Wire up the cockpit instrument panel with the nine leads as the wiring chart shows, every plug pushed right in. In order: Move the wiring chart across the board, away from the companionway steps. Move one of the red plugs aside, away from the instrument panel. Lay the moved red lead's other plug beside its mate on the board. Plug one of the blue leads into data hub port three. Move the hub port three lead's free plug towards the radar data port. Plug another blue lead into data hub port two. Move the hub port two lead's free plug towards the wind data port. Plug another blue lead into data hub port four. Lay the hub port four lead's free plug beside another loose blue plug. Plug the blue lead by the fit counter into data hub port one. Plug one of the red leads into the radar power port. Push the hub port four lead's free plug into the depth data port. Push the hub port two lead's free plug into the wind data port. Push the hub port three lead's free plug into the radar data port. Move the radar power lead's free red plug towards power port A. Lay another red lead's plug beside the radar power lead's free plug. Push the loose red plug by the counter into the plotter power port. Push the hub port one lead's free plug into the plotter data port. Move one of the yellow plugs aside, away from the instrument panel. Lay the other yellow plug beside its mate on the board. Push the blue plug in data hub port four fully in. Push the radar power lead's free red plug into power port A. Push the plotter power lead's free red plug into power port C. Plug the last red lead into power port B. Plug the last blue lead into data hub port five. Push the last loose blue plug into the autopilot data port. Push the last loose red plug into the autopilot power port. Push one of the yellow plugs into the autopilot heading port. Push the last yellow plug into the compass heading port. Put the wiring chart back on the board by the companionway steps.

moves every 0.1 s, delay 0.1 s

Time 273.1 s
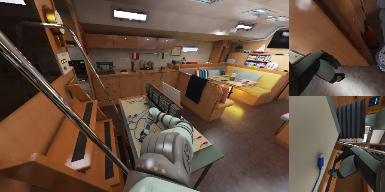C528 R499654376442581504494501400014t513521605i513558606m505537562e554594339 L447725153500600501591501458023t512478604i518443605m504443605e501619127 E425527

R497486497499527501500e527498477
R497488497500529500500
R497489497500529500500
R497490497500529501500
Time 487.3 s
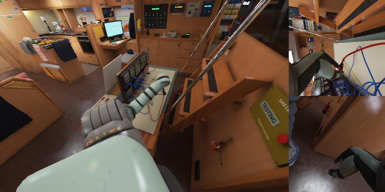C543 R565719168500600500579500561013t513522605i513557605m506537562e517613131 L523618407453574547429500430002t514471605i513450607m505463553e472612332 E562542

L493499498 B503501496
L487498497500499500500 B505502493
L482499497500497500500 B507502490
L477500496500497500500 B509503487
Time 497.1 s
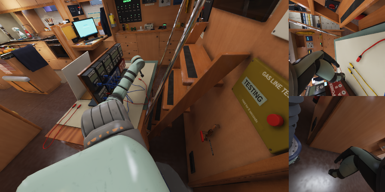C545 R558718164500600500579500561013t513522605i513557605m506537562e511611128 L475604431445574539443500418011t513477605i513443605m505464562e449596339 E562542

L493475461500498500500
L492480458499496500500
L491486456499494501500
L490491455499493501500
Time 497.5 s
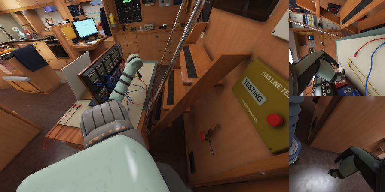C545 R558718164500600500579500561013t513522605i513557605m506537562e511611128 L472595414444574537445501416011t513477605i513443605m505464562e444601334 E562542

L489493455499491500500
L489495457499491500500
L491496462499492501500
L493497472499494501500
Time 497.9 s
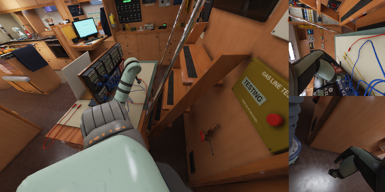C545 R558718164500600500579500561013t513522605i513557605m506537562e511611128 L467593395441574531455501411011t513477605i513443605m505464562e446610325 E562542

L496498482499496501500
L498499490
hold
hold
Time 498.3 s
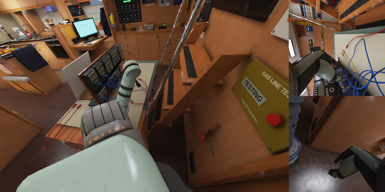C545 R558718164500600500579500561013t513522605i513557605m506537562e510611128 L465593388439574528459500409011t513477605i513443605m505464562e450614321 E562542

hold
R500498500
R500495500e500496500 L501499500e494496497
R501491500e500492500 Le490491494
R501487500e500489500 Le488488491
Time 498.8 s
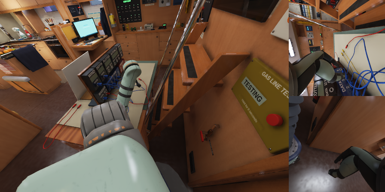C545 R558717164500600500579500561013t513522605i513557605m506537562e511611128 L465593388439574527459500409011t513477605i513443605m505464562e449614321 E562542

R500485500e500487499 L499500499e486486490
R500483500e500484499 Le485484489
R500481500e499483499 Le486482488
R500480499e499481499 Le486481488
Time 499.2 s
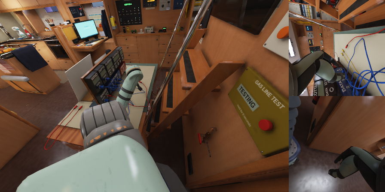C544 R561718166500600500579500561013t513522605i513557605m506537562e513612129 L468600390438574527459500409011t513477605i513443605m505464562e447615319 E562542

R500481499e500482499 Le487481489
R500482500e500483499 Le489482491
R499484500e500485499 Le491484492
R499486499e500487499 L500498500e493486493
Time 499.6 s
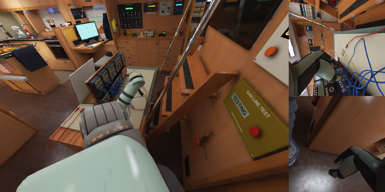C543 R565719167500600500579500561013t513522605i513557605m506537562e516613131 L472609392438574527459500409011t513477605i513443605m505464562e445615317 E562542

R500489500e500490499 Le495490495
R500493500e500494499
hold
hold
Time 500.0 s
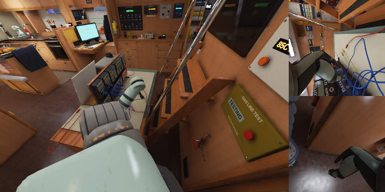C543 R566719168500600500579500561013t513522605i513557605m506537562e518613131 L473614392439574527459500409011t513477605i513443605m505464562e445616315 E562542

hold
hold
L501498500
L503498500
L505498502 B498500502
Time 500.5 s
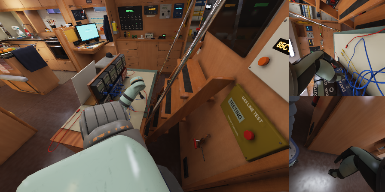C543 R566719168500600500579500561013t513522605i513557605m506537562e518613131 L473614392439574527459500409011t513477605i513443605m505464562e445616315 E562542

L508498503 B496499504
L509498503500501500500 B494499505
L512498504500502499500 B493499506
L514498505500502499500 B492498507
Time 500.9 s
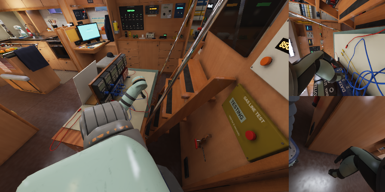C543 R565719168500600500579500561013t513522605i513557605m506537562e517613131 L476614393439574528458499409011t513477605i513443605m505464562e447616317 E562542

L517498507501502500500 B491498508
L520498507501502500500 B490498509
L522498508500502500500 B489497510
L524498509500502500500e514496513 B487497511
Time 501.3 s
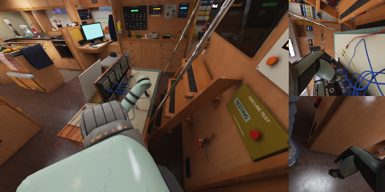C543 R566719168500600500579500561013t513522605i513557605m506537562e517613131 L483614396440574530456500410011t513477605i513443605m505464562e451616320 E562542

L526498508500503500500 B486497512
L526498508500503499500 B486497513
L527499509500503499500 B486497513
L529499510500503500500 B485497514
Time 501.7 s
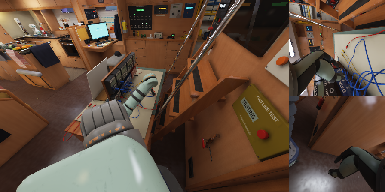C543 R566719168500600500579500561013t513522605i513557605m506537562e518613131 L495614401441574532453500412011t513477605i513443605m505464562e460614327 E562542

L530499509500503500500 B484496514
L530498508500504500500 B484496514
L531497508501504499500e517492512 B484496514
L531498508501503499500e517491512 B484497515
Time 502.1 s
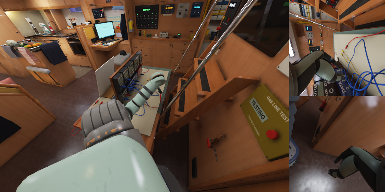C543 R566719168500600500579500561013t513522605i513557605m506537562e517613131 L508615405442574534449499414011t513477605i513443605m505464562e469612331 E562542

L530499507500503500500 B484497515
L529499508500503500500 B485496514
L529498507500503499500 B485496513
L529497506500503499500 B485497513
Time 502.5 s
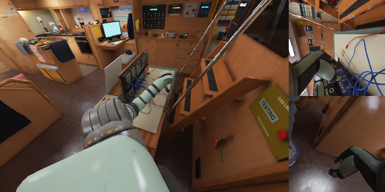C543 R566719168500600500579500561013t513522605i513557605m506537562e518613131 L522615409443574537445499416011t513477605i513443605m505464562e478609336 E562542

L527498505500504499500 B486497512
L524498505 B487497511
L523498505500502500500 B488498511
L522499504500503500500 B489498510
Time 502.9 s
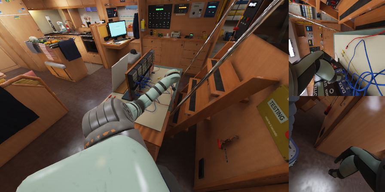C543 R566719168500600500579500561013t513522605i513557605m506537562e518613131 L534614412445574539442500419011t513477605i513443605m505464562e487605339 E562542

L519499503 B490498509
L516498502501502499500 B492498508
L513498502 B493498507
L512498502500502500500 B494499505
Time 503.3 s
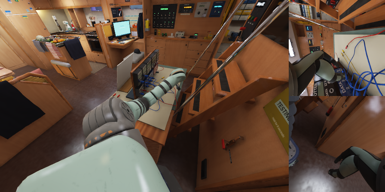C543 R566719168500600500579500561013t513522605i513557605m506537562e518613131 L543614413446574540440500420011t513477605i513443605m505464562e493602340 E562542

L509499501 B495499504
L505499501
L503499500 B499500501
L499499500 B499500501
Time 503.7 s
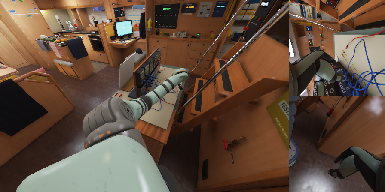C543 R566719168500600500579500561013t513522605i513557605m506537562e517613131 L546615414447574541438500421011t513477605i513443605m505464562e496600341 E562542

L499499498 B500501502
L504498494 B500503504
L509498492500501500500e504499500 B500506506
L512499491500502500500 B500507508
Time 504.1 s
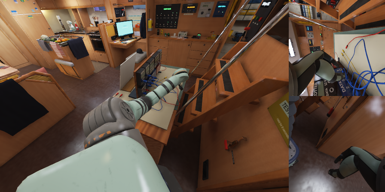C543 R565720168500600500579500561013t513522605i513557605m506537562e517613131 L547614413447574541438500421011t513477605i513443605m505464562e496601340 E562542

L515499490500502499500 B501508509
L518499487500502499500 B501510511
L521499484500503500500 B500512513
L523499482500503500500 B500513514
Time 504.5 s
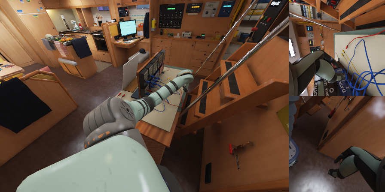C543 R566719168500600500579500561013t513522605i513557605m506537562e518613132 L553614409449574543436500423011t513477605i513443605m505464562e499601339 E562542

L523498481500503500500 B501514515
L524498479500503500500 B501514516
L526498478500504500500 B500515517
L527499476500504500500 B500516518
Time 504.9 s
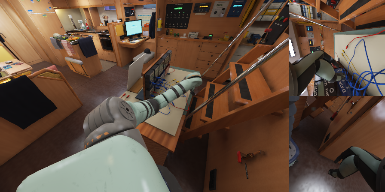C543 R565719168500600500579500561013t513522605i513557605m506537562e517613131 L565614400451574546432500426011t513477605i513443605m505464562e507601335 E562542

L526498475500503500500 B501516518
L526498476499503500500 B501516518
L526498476499504499500 B500516518
L525499476500504500500e514496492 B500515517
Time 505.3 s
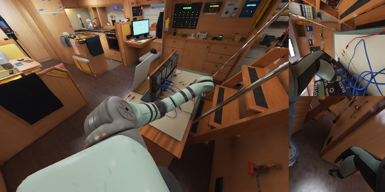C543 R565719168500600500579500561013t513522605i513557605m506537562e517613131 L578614389453574548428500430011t513477605i513443605m505464562e515601330 E562542

L522498476500503500500 B501515516
L521498476500503500500 B501514516
L520499479500503499500 B500513515
L519498480500503499500 B500512513
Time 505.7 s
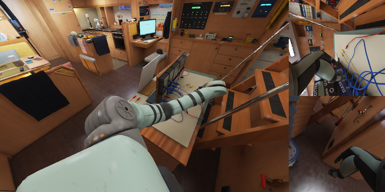C543 R565719168500600500579500561013t513522605i513557605m506537562e517613132 L587614380455574550425500433011t513477605i513443605m505464562e520599326 E562542

L515498481500503500500 B500511512
L513498484500502500500 B500509511
L511498487500502500500 B501508509
L508498489 B501506506
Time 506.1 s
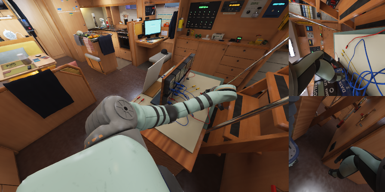C543 R565719168500600500579500561013t513522605i513557605m506537562e517613131 L596614371457574552422500437011t513477605i513443605m505464562e526598321 E562542

L506499493500501500500 B500504504
L503498495 B500503503
hold
hold
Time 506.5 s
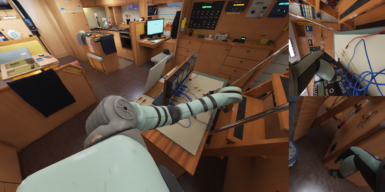C543 R565719168500600500579500561013t513522605i513557605m506537562e517613131 L599615368458574553421500438011t513477605i513443605m505464562e528597319 E562542

hold
L493500496500499500500
L484501491500498500500t500497499i500503499
L474504486500496500500t500493498i501507498m500500498
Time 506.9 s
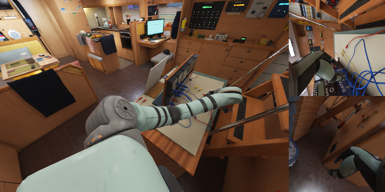C543 R565719168500600500579500561013t513522605i513557605m506537562e517613131 L598615367458574553422500438011t513477605i513443605m505464562e527598319 E562542

L465506480500495500500t500498500i500501500m500499500
L459507476500494500500t501496499i501503499m500500499
L456508475500493500500t501493498i501506498m500500497
L455509476500493500500t500504501i500498501m500500501e472526478
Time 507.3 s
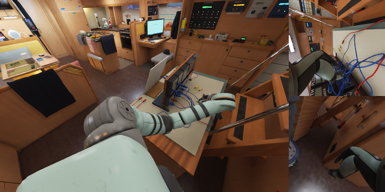C543 R565719168500600500579500561013t513522605i513557605m506537562e517613131 L584617359455574550426500433006t513473604i513447604m505463562e518610312 E562542

L455509479500494501500
L454511486t499507502i499494502m500500502
L453513493500500501500m500500501
L451514501500503501500
